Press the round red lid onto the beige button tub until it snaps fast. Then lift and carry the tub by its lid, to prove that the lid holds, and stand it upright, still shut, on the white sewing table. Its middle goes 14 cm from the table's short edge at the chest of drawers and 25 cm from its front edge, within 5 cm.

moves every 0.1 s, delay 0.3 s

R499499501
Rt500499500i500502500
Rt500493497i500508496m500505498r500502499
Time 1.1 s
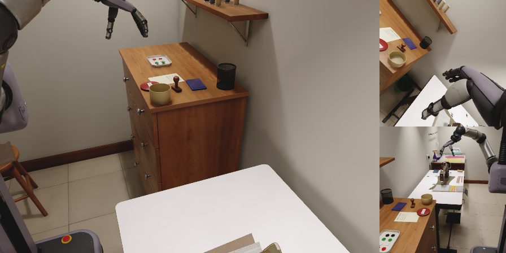C533 R455553451500600500594500534081t513490603i518589604m503590605r489590602e412529372

Rt500486493i500515492m500511494r500508496
R499500501t499483489i500519487m500518488r500512493
Rt499486489i500515489m500513490r500518487
Rt500491492i500510491m500509493
Rm500506495
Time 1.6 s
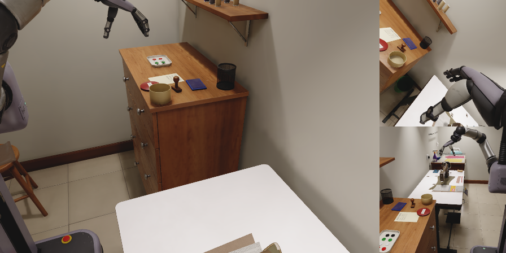C533 R455553451500600500594500534081t513481600i518596601m503596602r489594600e412529372

Rt501498498r500504497
Ri500499501m500501500r500500501
R499503508500499500500t500507505i500488508m500489508r500490508
R499508518500497500500t500511509i500486510m500488509r500487509
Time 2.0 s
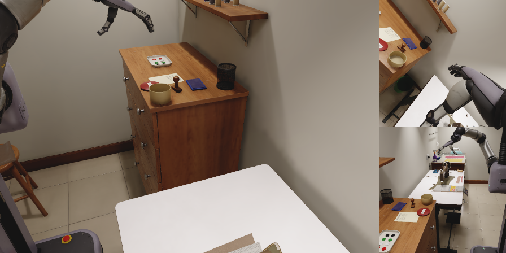C533 R455553451500600500594500534081t512469590i518610590m503609592r489610589e412529372

R500516533500494500500t500511508i500488508m500487508r500488508
R500523546500491499500i500495503m500495503r500494504
R500528554500489499500t500504502i500497502m500497502r500497502
R499530558500489499500t500504502
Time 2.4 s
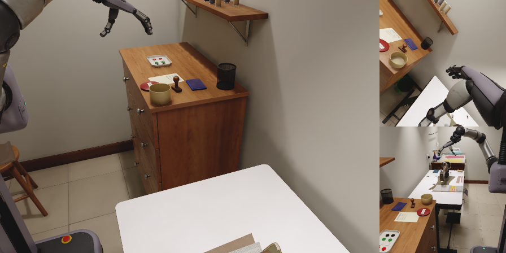C533 R454554454500600500593500536081t513476596i518599598m503601599r489601596e413529374

R499531559500489500500t500499500i500498501m500498501
R499531559500489500500t500506502i500491503m500494502
R499531559501488500500t500498499i501500500m500499500
R499531559501488499500t500503501i500499501m500499501
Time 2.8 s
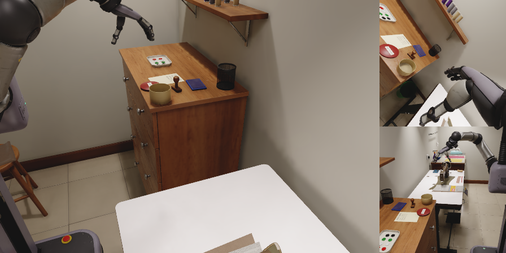C533 R455563471501600500589500547081t513483600i518595601m503596601r489596599e417529384

R499531559501488499500t500499499i500505498m500503499
R499531559501489499500
R499531559500489499500t500499500i500502499
R499531559500489499500
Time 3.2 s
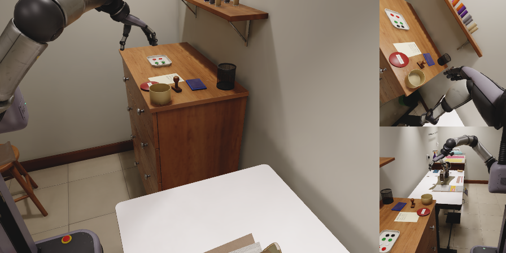C533 R456575492501600500581499559081t513484600i518593602m503594602r489596599e423533404

R498531558501488499500
R498532558501488499500
R499534555501489499500
R499537553501489499500
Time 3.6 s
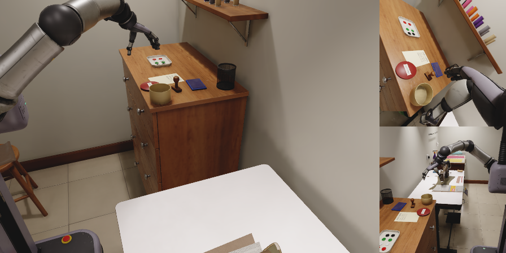C533 R456584509501600500574499568081t513483600i518595601m503596602r489596599e425539416

R499543548500490500500
R499549542501490500500
R499552531501493499500
R499552521501496499500
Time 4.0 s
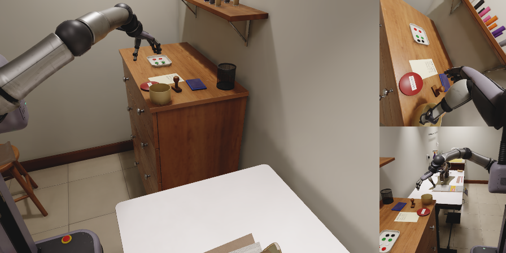C533 R456597529502600500563499578081t513484600i518595601m503596602r489596599e423555437

R499546512
R499538505
R500527502
R499517500
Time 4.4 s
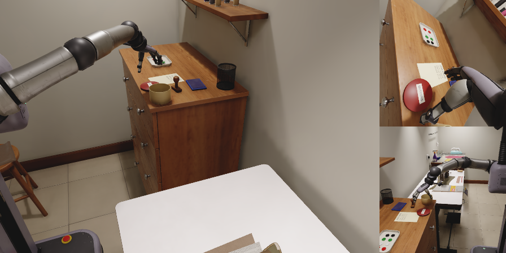C533 R456612537502600501558498581081t513484600i518595601m503596602r489596599e420566445

R499509500
hold
hold
hold
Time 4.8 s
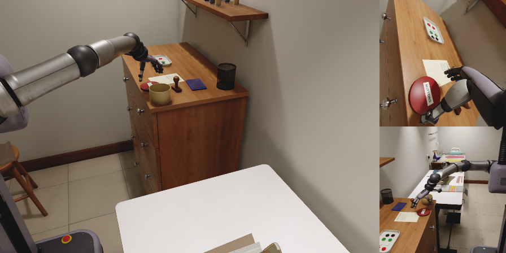C533 R456621538502600501558498581081t513484600i518595601m503596602r489596599e420571447

hold
hold
hold
R499499499
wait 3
R499509499
R498518499
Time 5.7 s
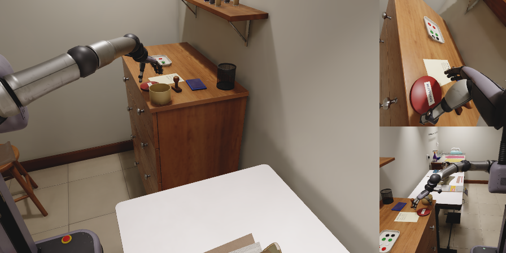C533 R456622538502600501558498581081t513484600i518595601m503596602r489596599e420572447

R498525499
R499526499
R499522499
R499516499
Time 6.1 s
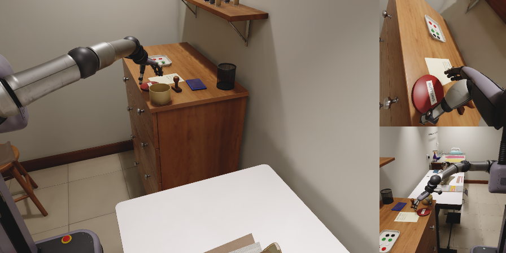C533 R456626538502600501558498581081t513484600i518595601m503596602r489596599e421574447

R499509499
R499504500
hold
R499500500
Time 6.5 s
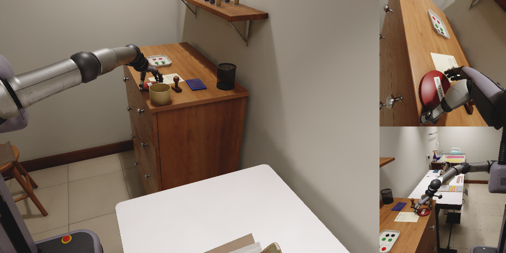C533 R456632538502600501558498581081t513484600i518595601m503596602r489596599e421576447

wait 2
Rt500497499i500492503m500492502
Ri501492503
Rt500501501i502492503m499491502
Rt501510504i501491502m500497502
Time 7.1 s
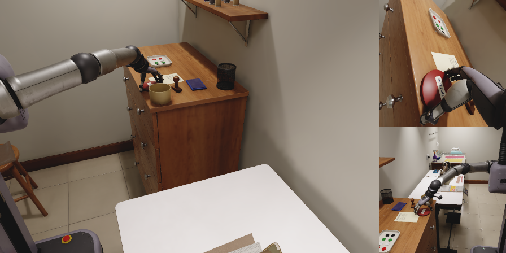C533 R456633538502600501558498581081t513483600i518595601m503596602r489596599e421577447

Rt501509504i500491502m500499502
Rt502514504i498494502m501498502
Rt502519505i499491501m500491501
Rt502519505i499491502
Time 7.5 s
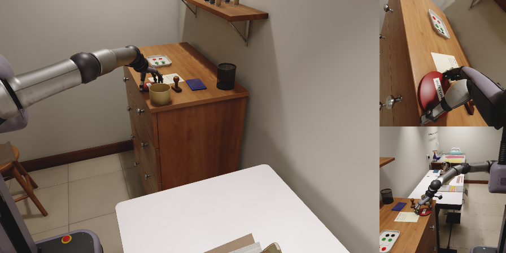C533 R456633538502600502558497581081t513484601i519586604m503590604r489596599e421577447

Rt501516504i500488502m500492501
Rm500496501
Ri500488502
Rm500497501
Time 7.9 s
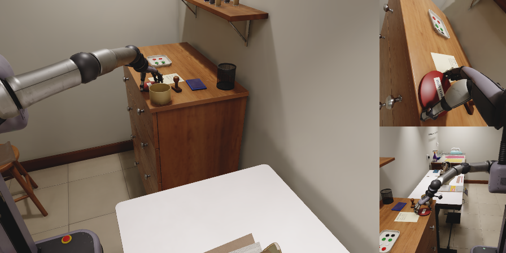C533 R456632538502600502558497581081t514487602i519588604m503588604r489596599e421577447

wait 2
R499496499
R500489499
R501477498
R501466496m500495501
R501456494m500494501e502474494
R502451492e502471492
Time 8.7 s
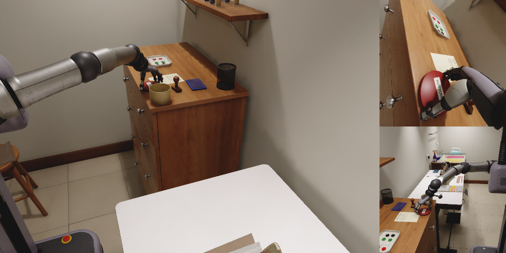C533 R456630538502600501558498581081t514487602i519588604m503588605r489596599e421575447

R506452485499500500500m500494501
R510457476m500493501
R515468466
R519479458
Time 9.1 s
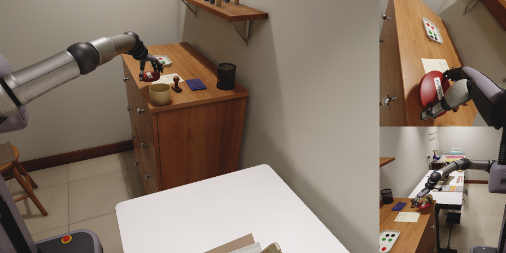C533 R457617536502600501558498581081t514487602i519587604m503588605r489596599e422569445

R522489453
R522495452
R520502456
R517508462
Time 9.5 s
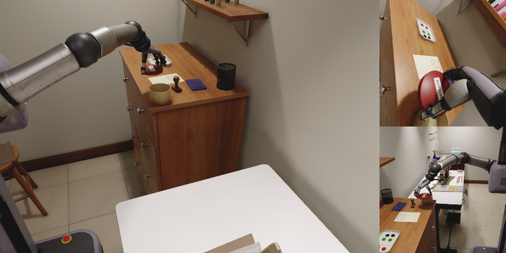C533 R463607523502600500558498581081t514487602i519587604m503587605r489596599e429558431

R512513473
R506514484
R502512493
R500508498
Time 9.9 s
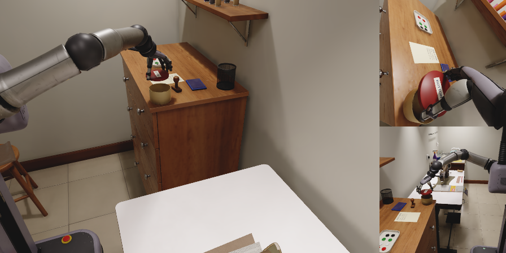C533 R469608511502600501558498581081t514487602i519587604m503587605r489596599e433556421

hold
R499502500
hold
hold
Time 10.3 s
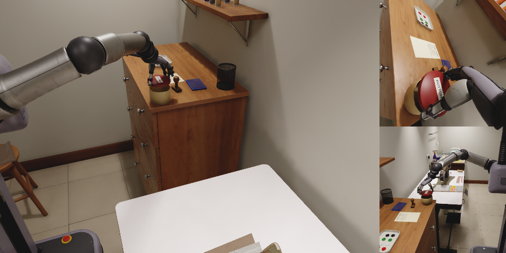C533 R470612508502600500558499581081t514487602i519587604m503587605r489596599e435557418

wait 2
R499499500
R499501499500500498500
R498505497501500494500
R497509495503501491500
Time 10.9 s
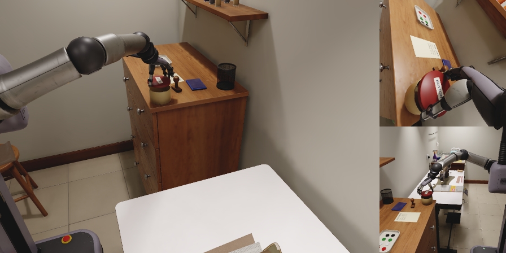C533 R470613508502600500558499581081t514487602i519587604m503587605r489596599e435557418

R496511495506501490500e496486493
R495510496507500493500e497488494
R496509497
R498506500
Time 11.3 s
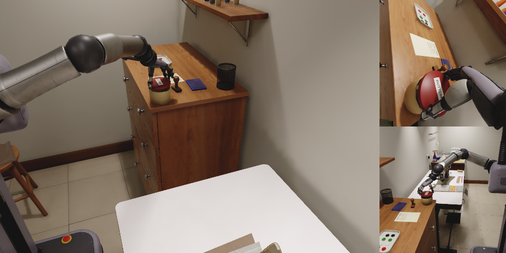C533 R470615507510599503558492581081t514487602i519587604m503587605r489596599e434555416

R501504503
R502502505
R502501505499500501500
R502502504497500502500
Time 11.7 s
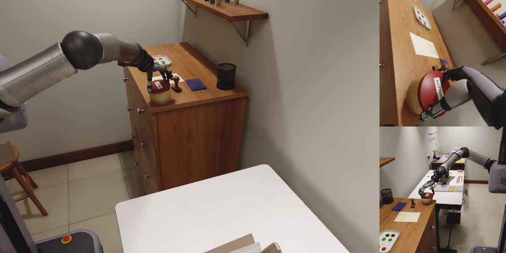C533 R469618507513599507558486581081t514487602i519587604m503587605r489596599e434553415

R502503504494500503500
R501504503492500504500
R500505503492500506500
R499504502493500505500
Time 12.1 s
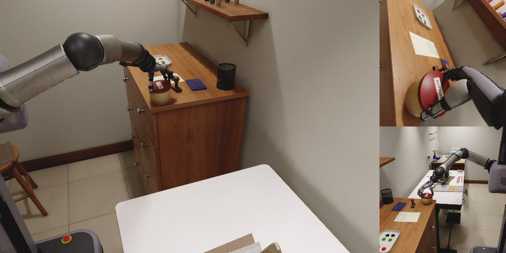C533 R470618508512599506558489581081t514487602i519587604m503587605r489596599e434555417

hold
hold
hold
hold
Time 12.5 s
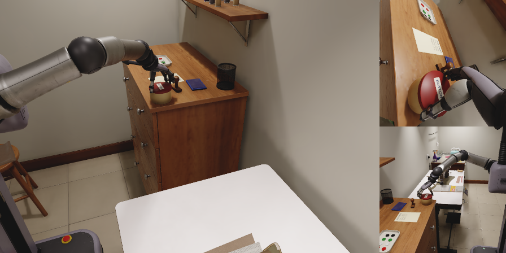C533 R471620509506600497558499581081t514487602i519587604m503587605r489596599e434558420

Rt500512504i500491502m500495501
Rt500504501i500497500m500498500
Rt500499500i500501500m500501500r500501499
Rt500498499i500502500m500502500r500503498
Rt500497498m500504500r500504497
Rt500495497i500503500m500505498r500505497
Rt499496497i499508497m500506498
Rt499500499i499506497r500500501
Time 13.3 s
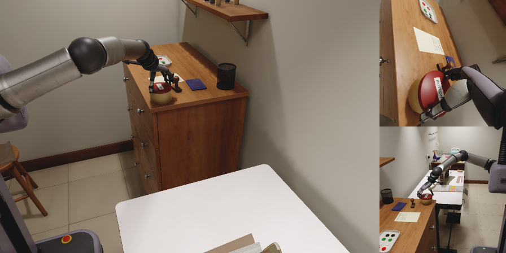C533 R470620509505600496558500581081t514484601i519589603m503589605r489598597e434559421

Rt499504501i499503498m500502499r500497502
R499500499503500502500t500504502i499500500r500494504
R498502497505500503500t500502501i500499500
R498502497505500503500r500496502
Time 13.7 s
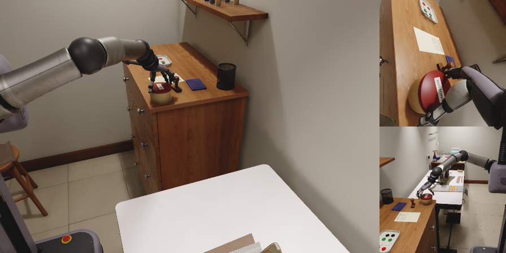C533 R470620509505600496558500581081t513481599i518595601m503594603r489602595e434559421

Ri500499500
hold
hold
hold
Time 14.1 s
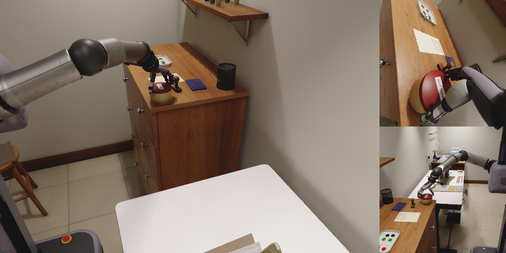C533 R470621508503600500558498581081t513484600i518594601m503595603r489596599e435559419

hold
Rt500503502i500497502m500495502r500497502
Rt500504503i500496503r500496503
Ri500495503m500495502r500496503
Rt500505502i500494502m500496501r500495501
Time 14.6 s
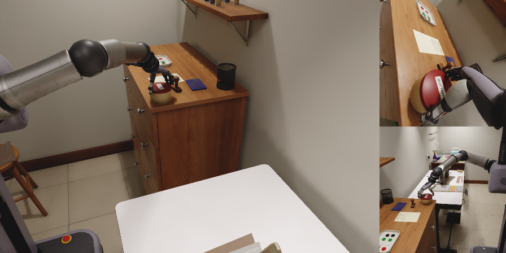C533 R470621508502600501558498581081t513484600i518594601m503594603r489595600e435559418

Rt500503501i500498501m501500500r500494500
Rt500514503i500493502m500498500r500495500
Rt500525505i499488504m500494501
Rt500533504i499481504m500491501
Rm500490501r500494501
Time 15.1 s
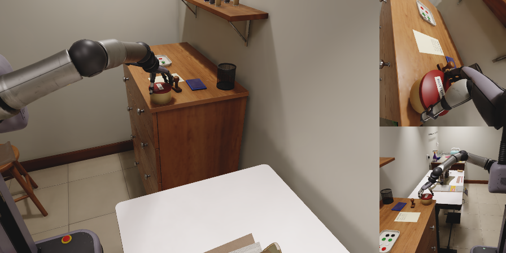C533 R470621508502600501558498581081t513488603i518591603m503590605r490586602e435559418

hold
R499502501
R499505501
R499509500
R499513500
R499516500
R499518500
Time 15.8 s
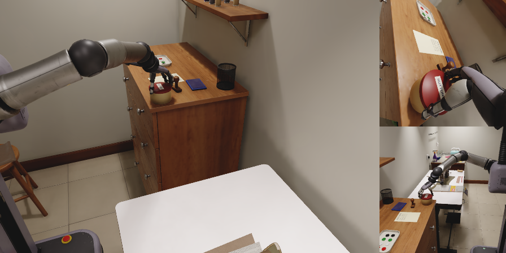C533 R470621508502600501558498581081t512489603i518590603m503590605r489585602e435559419

R500519500
R500519501
R500517501
R500511501
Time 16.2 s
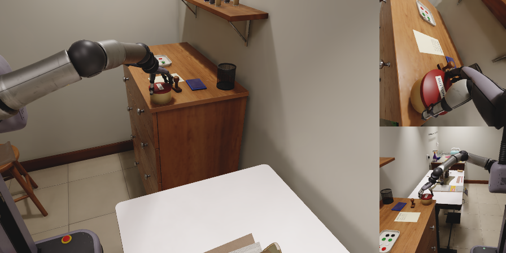C533 R470622508503600502558496581081t512489603i517591603m503590604r489586602e436560419

R500505501
R500499501
R500494501
R499487501
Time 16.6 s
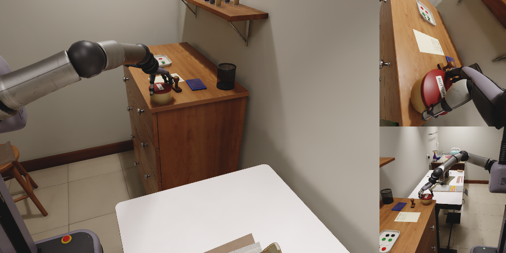C533 R470622508503600502558497581081t512489603i517591603m503590604r489586602e436560419

R499479501
R499475500
R498477500
R499483500
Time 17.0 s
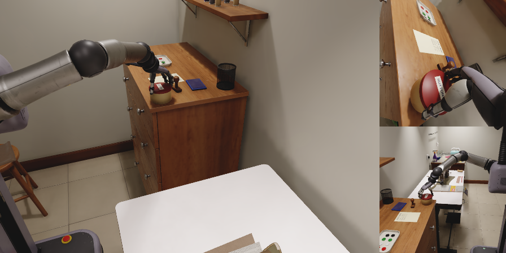C533 R470620508502600501558498581081t512489603i518590603m503590605r489585602e435559418

R499489500
hold
hold
hold
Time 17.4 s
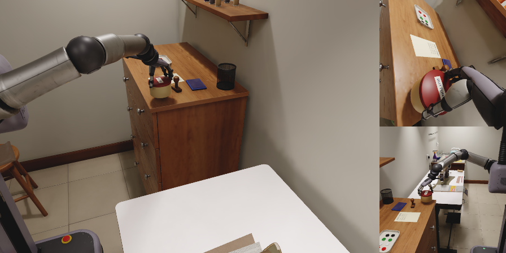C533 R470613508502600501558498581081t512489603i518590603m503590605r489585602e435556418

hold
R502494492500501500500
R506489481500503500500
R511487467500506500500
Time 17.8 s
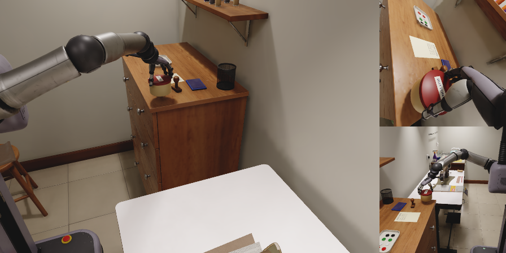C533 R470612508502600501558498581081t512489603i518590603m503590605r489585602e435556417

R514487456500508500500
R517490447500509501500e501485457
R519493442500510501500
R520496439500510500500
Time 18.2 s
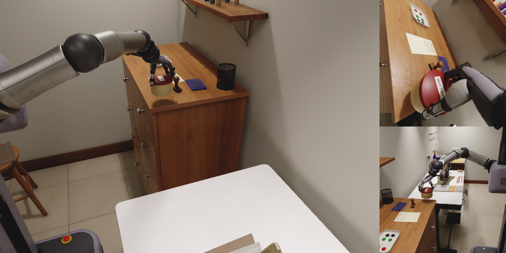C533 R473609499502600501562498578081t512489603i518590603m503590605r489585602e435553410

R520499438500510500500
R520502438500510500500
R520506439500510500500
R520510440500510500500t499532503m501492501r501496501
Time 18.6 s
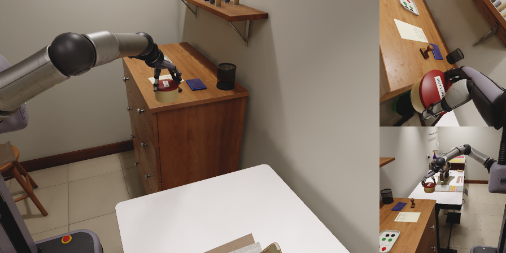C533 R480607480502600501571498571081t512489603i518590603m503590605r489585602e435549394

R520515440500510501500
R519519442500511501500
R519522443500511500500
R518527445499510500500
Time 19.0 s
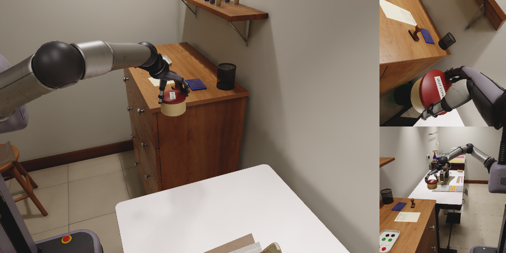C533 R487610460502600502578498562081t512489603i518590603m503590605r489586602e433551379

R518530446499510500500
R517534448499510500500
R517536449500510500500
R516537450500511500500t501531503m501491501
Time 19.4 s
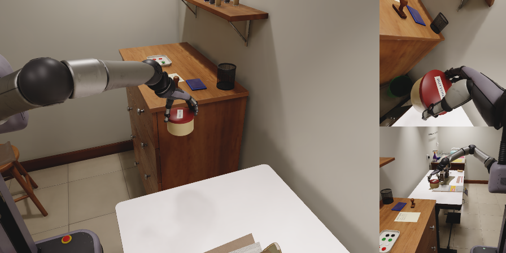C533 R492617443502600501584498553081t511489603i518591603m503590605r489586602e432554371

R516538450500511500500
R516540452500511500500
R515542453500510500500
R515545456500509500500
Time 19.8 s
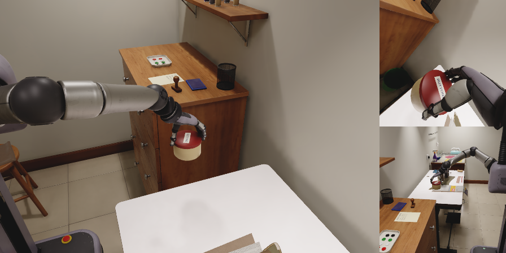C533 R499631424502600501591498542081t512489603i518591603m503590605r489586602e430561361

R513547459500508500500
R511548465
R509547471
R506543479
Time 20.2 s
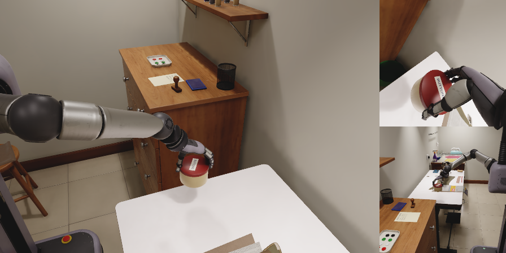C533 R504646409501600501595498532081t512489603i518591603m503590605r489586602e430567358

R504537486
R502529492
R501522496t502531503m500491501
R500516498
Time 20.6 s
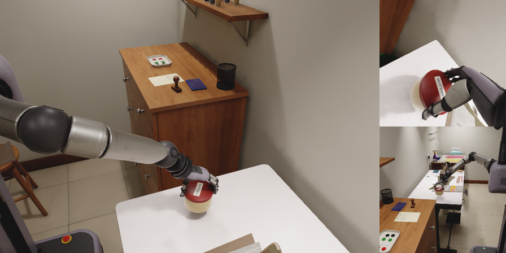C533 R506660401501600501596498530081t512489603i518591603m503590605r489586602e432574360

R500512500
R499510500
R499508500
R499506500
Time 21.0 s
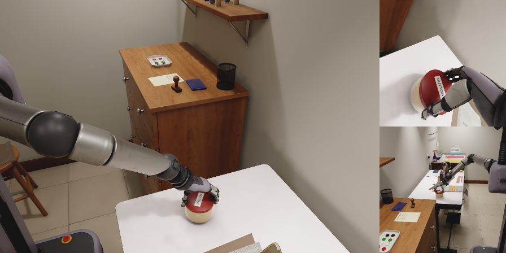C533 R507667400501600501595498530081t513490603i518591603m503590605r489586602e434577361

hold
hold
Rt499531503
hold
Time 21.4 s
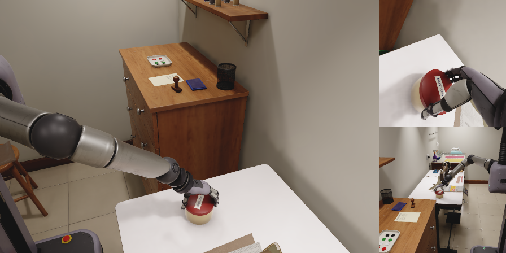C533 R507669400502600502595498530081t513489603i518591603m503590605r489586602e434578362

hold
R499501500t500516503i499491503m500495501r500498500
R499500500t501500500i500500501m500499500r500499500
R499499500t500499500i500501499m500502499r500502500
Rt500498499i500502498m500503498
R499498500t500498499i500503497m500504497r500503500
R499496501t500494497i500508495m500508495r500510496
R499492501t499490494i500510493m500509495e498499496
